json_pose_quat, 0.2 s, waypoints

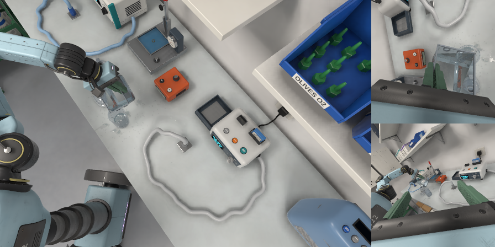R 420 -55 337, -3 100 -7, 96 0 -29, 110. L 228 515 209, 49 5 -87, -81 -35 -47, 3. Camera 469 190 939, 0 30 -95, 99 12 4
{"right": {"position": [0.420, -0.055, 0.337], "rotation": [0.554, -0.583, -0.442, -0.398], "gripper": 0.110}, "left": {"position": [0.228, 0.515, 0.209], "rotation": [0.164, -0.798, 0.548, -0.193], "gripper": 0.003}}

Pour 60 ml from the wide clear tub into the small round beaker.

{"left": {"position": [0.228, 0.515, 0.210], "rotation": [0.163, -0.798, 0.548, -0.192], "gripper": 0.000}}
